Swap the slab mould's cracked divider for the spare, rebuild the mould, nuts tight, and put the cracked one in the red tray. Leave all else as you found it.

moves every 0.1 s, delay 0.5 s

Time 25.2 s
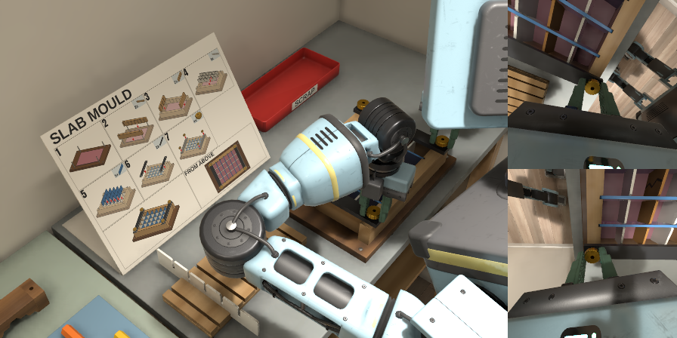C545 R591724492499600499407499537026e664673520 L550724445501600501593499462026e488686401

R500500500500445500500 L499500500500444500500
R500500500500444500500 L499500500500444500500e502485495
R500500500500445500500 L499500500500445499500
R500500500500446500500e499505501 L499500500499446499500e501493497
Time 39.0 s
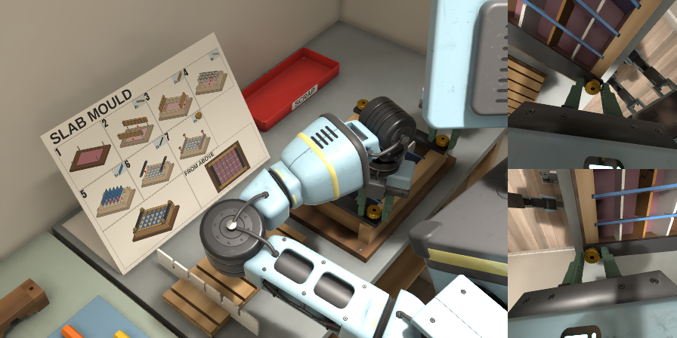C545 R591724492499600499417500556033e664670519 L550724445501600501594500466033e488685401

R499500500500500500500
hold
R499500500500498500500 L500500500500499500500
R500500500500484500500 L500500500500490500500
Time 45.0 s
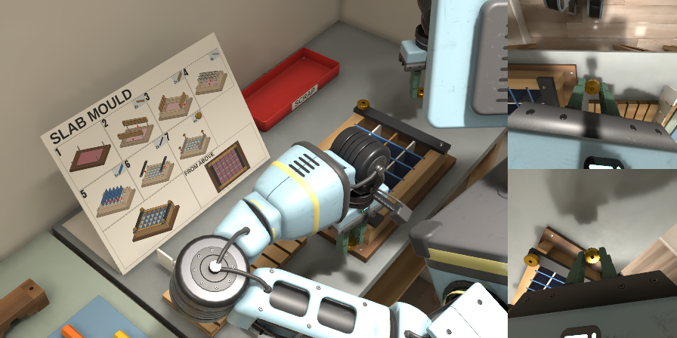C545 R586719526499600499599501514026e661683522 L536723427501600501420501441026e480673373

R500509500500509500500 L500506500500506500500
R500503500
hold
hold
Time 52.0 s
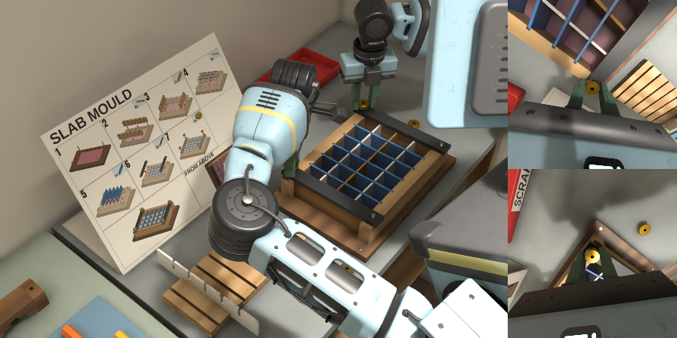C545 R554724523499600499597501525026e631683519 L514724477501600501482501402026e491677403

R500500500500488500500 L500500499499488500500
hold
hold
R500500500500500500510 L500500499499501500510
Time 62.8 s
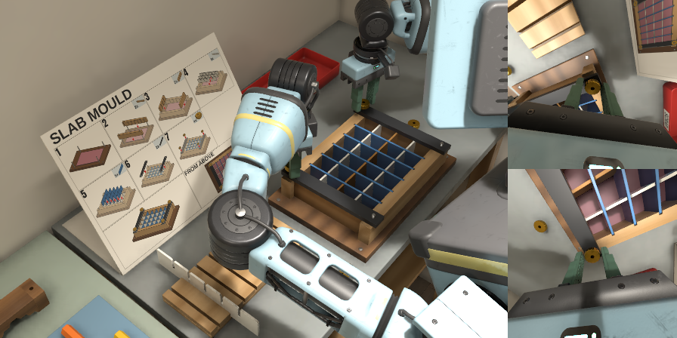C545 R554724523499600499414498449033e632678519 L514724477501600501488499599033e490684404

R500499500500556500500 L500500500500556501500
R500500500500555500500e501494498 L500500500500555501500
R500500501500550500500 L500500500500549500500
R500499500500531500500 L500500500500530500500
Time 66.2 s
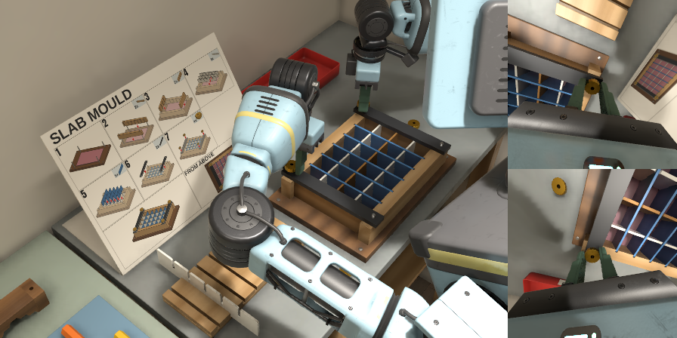C545 R554724523499600499484499401026e631680519 L514724477500600502416499555026e490682404

R500501500500445500500 L500500499500444499500
R500501500500445500500e499502500 L500500499500445499500
R500501500500444500500 L500500499500445499500e501492498
R500501500500443500500 L500500499499444499500
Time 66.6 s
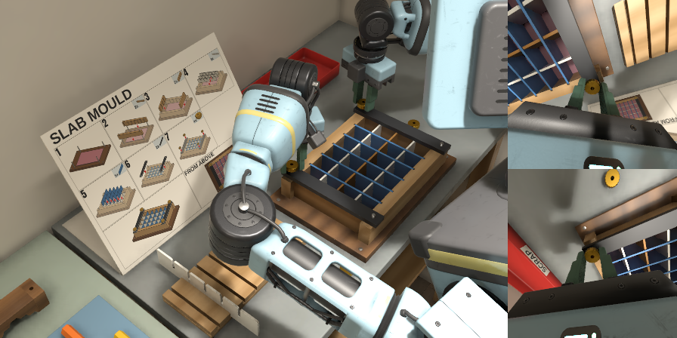C545 R554724523499600499569500428026e631681519 L514724477500600501406501466026e490680403

R500501500500444500500 L500500499499444499500
R500501500500445500500 L500500499499444499500
R500501500500446500500 L500500500499445499500
R500501500500450500500e500501500 L500500500499450499500
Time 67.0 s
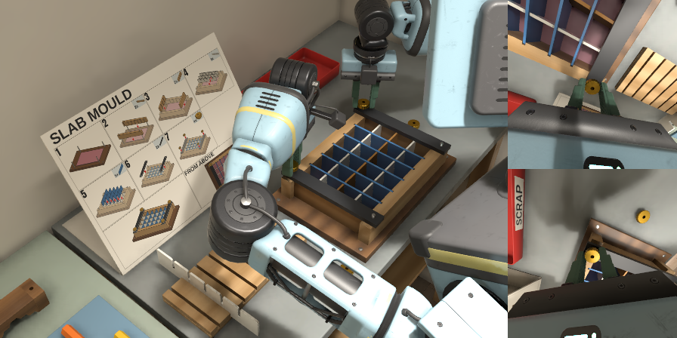C545 R554724523499600499600501502026e631682519 L514724477500600502462501408026e491679403

R500501500500469500500 L500500500499469500500
R500501500500488500500
hold
L500500500500500500500
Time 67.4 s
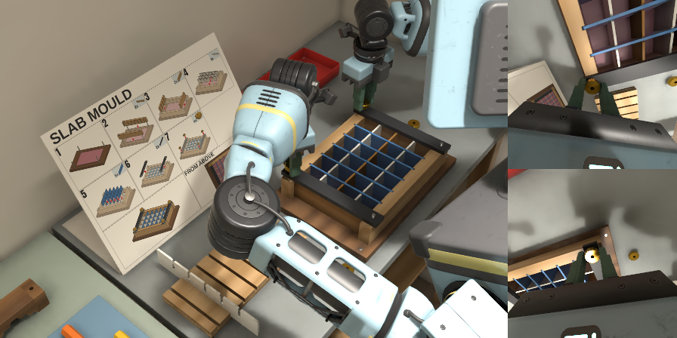C545 R554724523499600499573501568026e630684519 L514724477500600502533501406026e491675402

hold
hold
R500501500500501500510 L500500500500500500510
R500501500500501500507 L500500500500500500507
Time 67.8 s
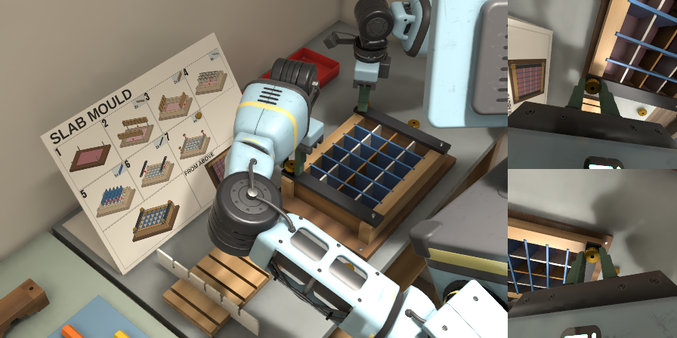C545 R554723523499600499523501597026e630684519 L514723477500600501580501440026e492673402

hold
hold
R500500500500504500500 L500500500500504500500
R500500500500522500500 L500500500500522500500
R500500500500541500500 L500500500500541500500
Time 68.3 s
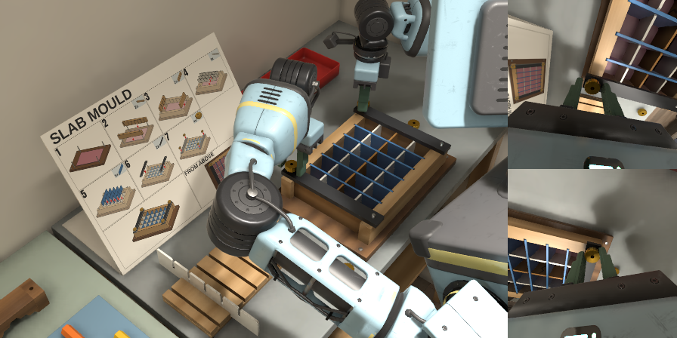C545 R554724523499600499523501597033e630684519 L514724477500600501580501440036e492674402

R500500500500552500500e501496500 L500500500500552500500e499504500
R500500500500555500500 L500500500500555500500
R500499500500556500500 L500500500501556500500
R500499500500556500500e500496499 L500501500501556500500e498505499
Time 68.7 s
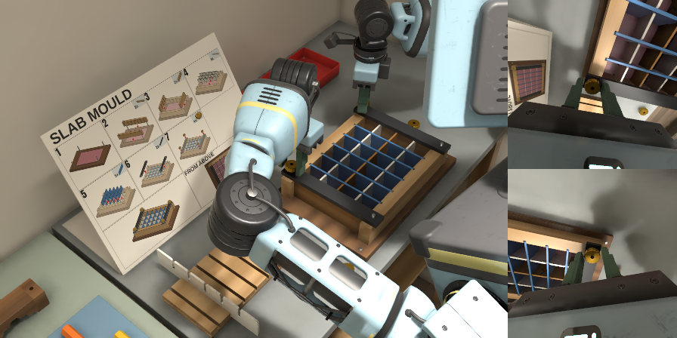C545 R554724523499600499529501596033e630684519 L514723477500600501576501435033e492674402

R500500500500555500500 L500500500501555501500
R500500500500555500500 L500500500500555501500
R500500500500556500500e500495499 L500500500500556501500
R500500500500556500500 L500500500500556500500
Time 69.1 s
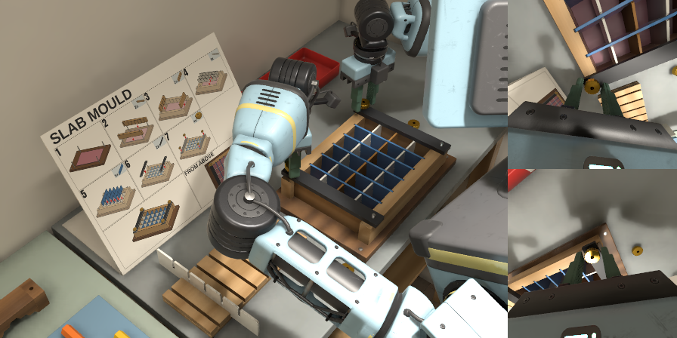C545 R554724523499600499588502548033e631684519 L514723477501600501509501400033e491676403

R500499500500556500500 L500500500501556500500
R500499500500556500500e500497500 L500499501501556500500
R500500500500556499500 L500501500500556501500
R500501500500555500500e500494499 L500500500501555501500
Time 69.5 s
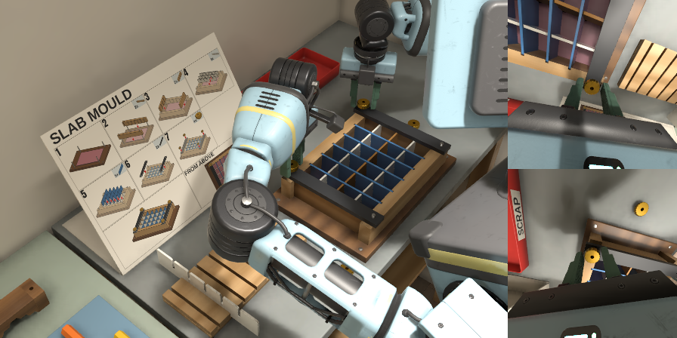C545 R554724523498600499595501468033e631683519 L514723477501600501433501426033e491678403

R500503500500555500500 L500503499500555500500
R500498500500555500500 L500499500500555500500
R500498500500556500500e500496499 L500499501500556500500
R500500500500556500500 L500500500500556500500
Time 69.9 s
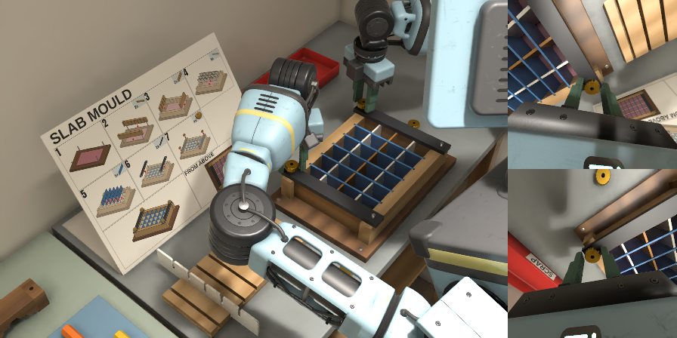C545 R554723523498600499540500408033e631681519 L514723477501600501400501500033e490681403

R500500500500556500500e501495499 L500500500501556500500
R500500500500555500500 L500500500501555500500
R500500500500556500500e501492498 L500500500500556501500
R500501500500556500500 L500500500500556501500e500500500
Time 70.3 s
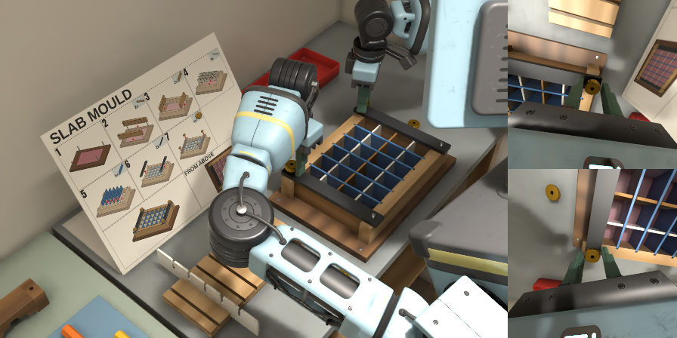C545 R554724523499600499460499408033e631680519 L514723477501600501432500573033e490683404

R500500500500555500500 L500500500501555500500
R500499500500555500500 L500500500501555500500
R500500500500556500500 L500501500500556501500
R500500500500556500500e501495499 L500500500500556501500
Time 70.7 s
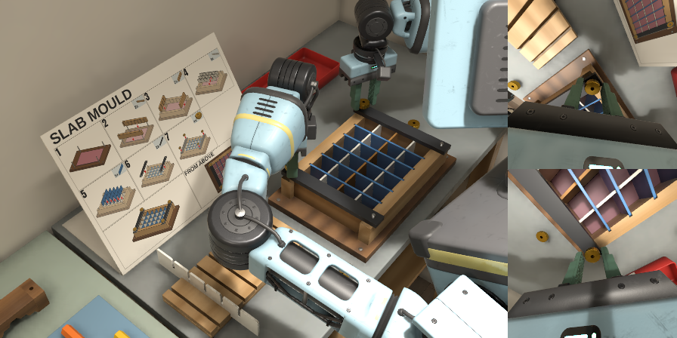C545 R554724523499600499405499468033e631678518 L514724477501600501508499600033e490685404

R500500500500554500500 L500500500500554500500
R500500500500550500500 L500500500500550500500
R500500500500531500500e501494498 L500500500500532500500
R500499500500511500500
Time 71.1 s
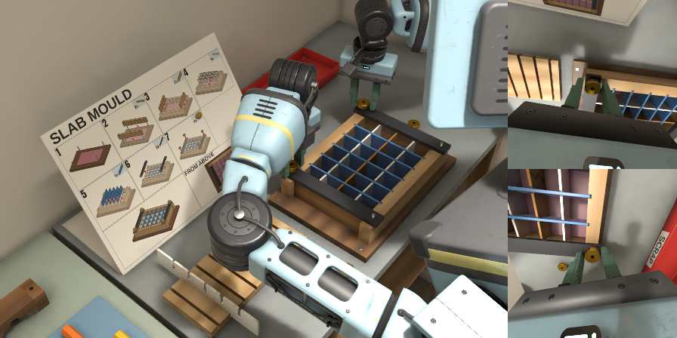C545 R554724523499600499408500538033e632675518 L514724477501600502572498569033e490686404

R500500500
hold
R500500501500500500467 L500501500500500500467
hold
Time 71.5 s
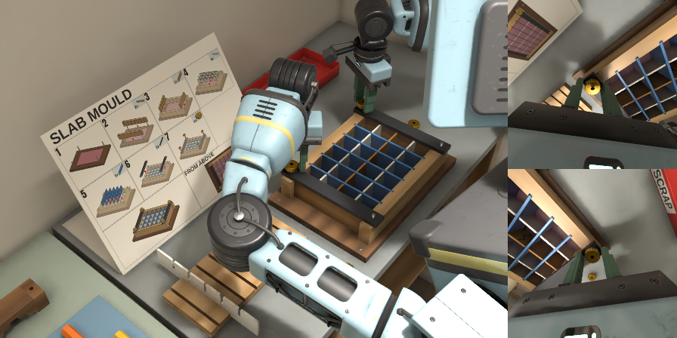C545 R554724523499600499469501595033e632674517 L514724477501600501600499491033e490687405

L500500500
hold
R500500501501496500500 L500500500500496500500
R500500500501478500500 L500500500500478500500
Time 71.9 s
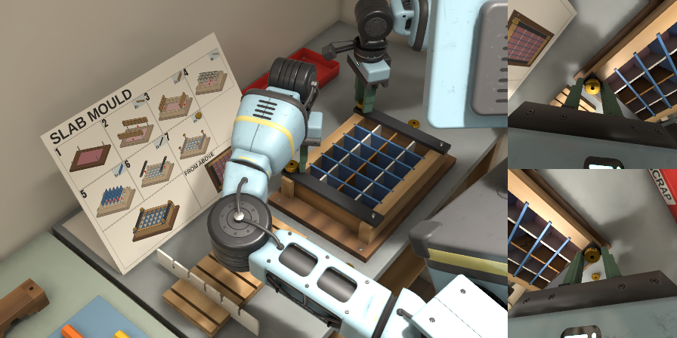C545 R554724523499600499472501596033e632672517 L514723477501600501599499487033e490687405

R500500500500458500500 L500500500500458500500e500494499
R500500500500448501500 L500500500500448500500
R500500500500446501500 L500500500500446500500
R500500500500444500500 L500500500499444499500
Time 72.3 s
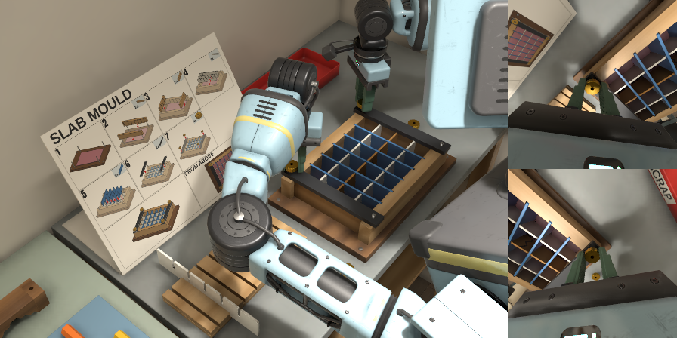C545 R554724523499600499472501596026e632672517 L514723477501600501599499487026e490687405

R500500500500444500500e500505501 L500500500499444499500
R500500500500444500500 L500500500499444500500
R500500500500444500500e500502500 L500500500500444500500
R500500500500444500500 L500500500500444500500e500495498
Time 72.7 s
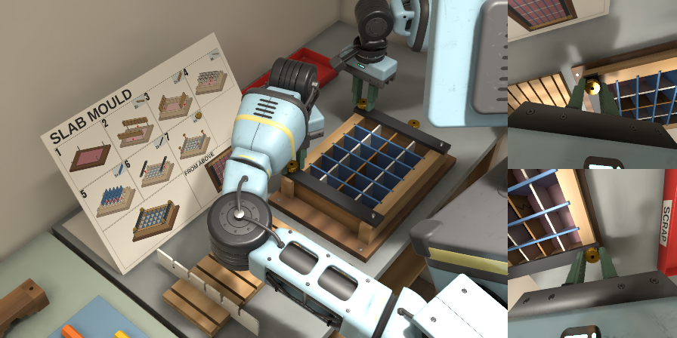C545 R554724523499600499422500563026e632674518 L514723477500600502589499546026e490685404

R500500500500444500500 L500500500499444500500
R500500500500444500500 L500500500499445499500
R500500500500444500500 L500500500500444499500
R500500500499444500500e500502500 L500500500500444499500
